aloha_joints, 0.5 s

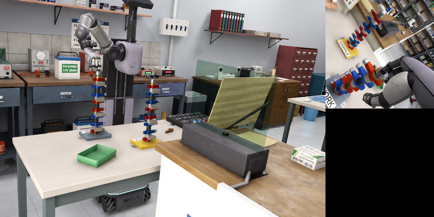R joints 164 41 -22 77 2 -47 -59, 489 -455 348, 0 0 -100, 97 25 0, 24, tips 13 11 104, 14 59 104, 5 37 62, -8 34 55. Torso joints 810. Base. Camera 1915 -1071 586, -77 58 -26, 58 81 10
[2.867, 0.709, -0.391, 1.350, 0.043, -0.817, -1.022, 0.30, 0.013, 0.011, 0.104, 0.014, 0.059, 0.104, 0.005, 0.037, 0.062, -0.008, 0.034, 0.055, 0.810, 0.000, 0.000, 0.000]

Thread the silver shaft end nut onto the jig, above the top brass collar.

[2.819, 0.692, -0.348, 1.337, 0.054, -0.803, -1.000, 0.37, 0.013, 0.011, 0.104, 0.012, 0.071, 0.106, 0.005, 0.036, 0.062, -0.008, 0.034, 0.055, 0.810, 0.000, 0.000, 0.000]
